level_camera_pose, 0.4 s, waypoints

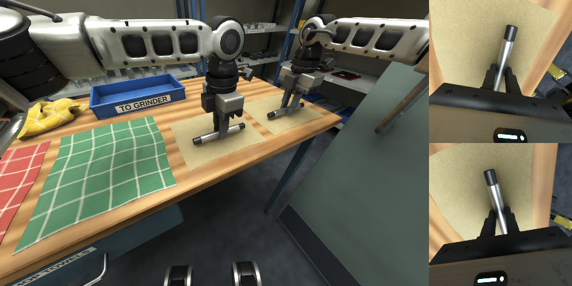R 250 247 439, 0 100 0, 45 0 -89, 21. L 16 247 312, 0 100 0, 45 0 -89, 21. Base. Head -3 43. Camera 1120, 0 68 73, 100 0 0
R562562360500600500545500411021 L504562328500600500545500411021 B500500500 E500500

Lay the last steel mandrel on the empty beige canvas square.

R562562360500600500545500411011 L504562328500600501545500411012 E501500
